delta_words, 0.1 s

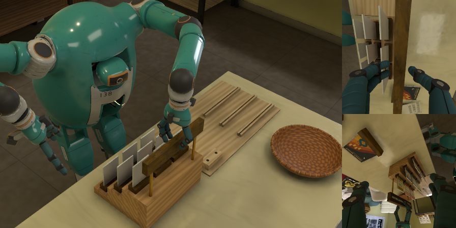R -271 931 930, 46 88 14, -31 1 95, 126, tips 0 -75 146, 12 74 147, -12 74 147. L 61 981 1046, -3 100 2, 76 3 -64, 39, tips 0 28 146, 12 -27 146, -12 -27 147. Base. Camera 2025, 3 64 77, 100 -5 0

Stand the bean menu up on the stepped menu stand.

R right 0t500500500i500500500m500500500 L left 1 up 24 away 7 tipaway 0 open 6t500506500i500494500m500493500
